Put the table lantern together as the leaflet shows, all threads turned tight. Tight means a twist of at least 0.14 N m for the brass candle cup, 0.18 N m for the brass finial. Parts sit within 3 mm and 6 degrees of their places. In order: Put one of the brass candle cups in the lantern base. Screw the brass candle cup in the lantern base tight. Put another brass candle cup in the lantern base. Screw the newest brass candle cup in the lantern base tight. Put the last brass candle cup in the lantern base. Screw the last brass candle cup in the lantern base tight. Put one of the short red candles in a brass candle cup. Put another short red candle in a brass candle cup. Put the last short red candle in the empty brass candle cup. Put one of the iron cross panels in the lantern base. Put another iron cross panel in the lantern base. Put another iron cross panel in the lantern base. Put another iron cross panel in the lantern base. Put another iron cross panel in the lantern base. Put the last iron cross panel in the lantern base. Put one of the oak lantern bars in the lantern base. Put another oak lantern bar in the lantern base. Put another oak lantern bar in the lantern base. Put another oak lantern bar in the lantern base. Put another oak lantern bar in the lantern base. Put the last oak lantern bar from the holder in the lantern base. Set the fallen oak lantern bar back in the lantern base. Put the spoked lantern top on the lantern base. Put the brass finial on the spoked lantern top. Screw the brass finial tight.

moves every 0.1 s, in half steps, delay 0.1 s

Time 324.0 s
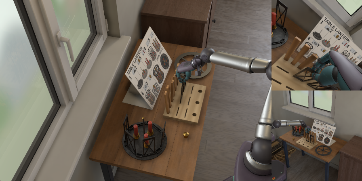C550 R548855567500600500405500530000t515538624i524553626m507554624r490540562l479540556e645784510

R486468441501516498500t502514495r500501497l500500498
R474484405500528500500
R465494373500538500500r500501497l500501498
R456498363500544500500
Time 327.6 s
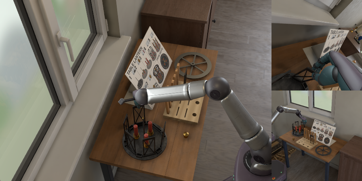C550 R486858526502600501481500598000t515538624i524553626m507554625r490543556l478542551e572770477

hold
hold
hold
hold
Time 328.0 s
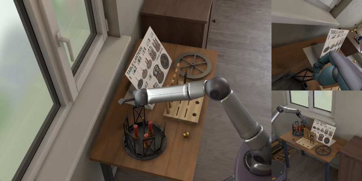C550 R486858526502600501481500598000t515538624i524553626m507554625r490543556l478542551e572770477

hold
R500498500
R500500500500498500500
R502504501
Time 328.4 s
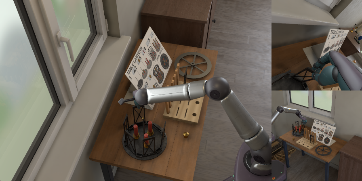C550 R486858526502600501481500598000t515538624i524553626m507554625r490543556l478542551e572770477

R503508499
R503508499
hold
hold
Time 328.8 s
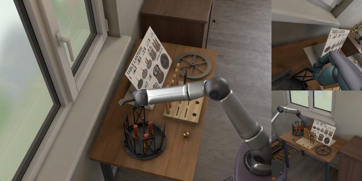C550 R486860526503600501480500598000t515538624i524553626m507554625r490543556l478542551e571771478

hold
R503504499
R503510497
R503512497
R503510497
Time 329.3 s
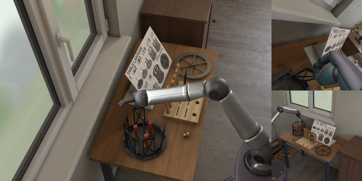C550 R486861526503600501480500598000t515538624i524553626m507554625r490543556l478542551e571771478

hold
hold
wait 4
Rt501507498i499496499m499497499
Rt501500500i500499500m500499500
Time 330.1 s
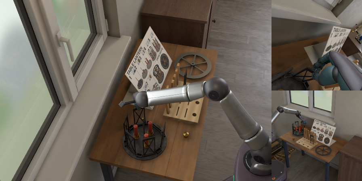C550 R486862526502600501480500598000t515538624i524553626m507554625r490543556l478542551e571771478

Rt500498500i500502500m500502500
Rt500496500i500506501m501504500
Rt500496500i500508500m500506500r500499502l500499501
Rt500497500i500505499m500504500r500497503l501497503
